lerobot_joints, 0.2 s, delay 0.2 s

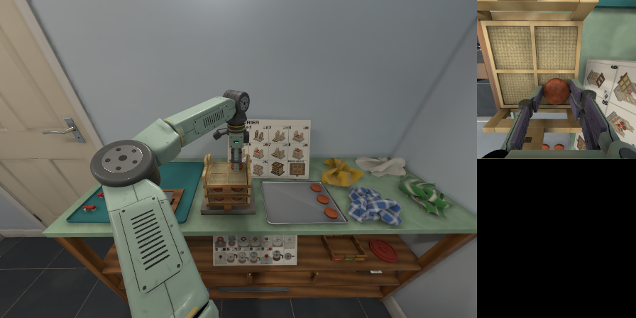R joints -43 113 86 81 68 97 -130, 784 -5 167, 0 0 -100, 100 -1 0, 47. Torso joints 611. Base. Camera 245 -2 541, 84 -2 -55, -2 -100 0
{"j1.pos": -43.0, "j2.pos": 113.1, "j3.pos": 85.8, "j4.pos": 80.9, "j5.pos": 67.7, "j6.pos": 97.2, "j7.pos": -129.6, "grip.pos": 39, "t1.pos": 611.2, "forward.pos": 0.0, "left.pos": 0.0, "turn_left.pos": 0.0}

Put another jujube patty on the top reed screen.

{"j1.pos": -43.0, "j2.pos": 113.2, "j3.pos": 85.8, "j4.pos": 80.9, "j5.pos": 67.7, "j6.pos": 97.3, "j7.pos": -129.6, "grip.pos": 48, "t1.pos": 611.2, "forward.pos": 0.1, "left.pos": 0.0, "turn_left.pos": 0.0}
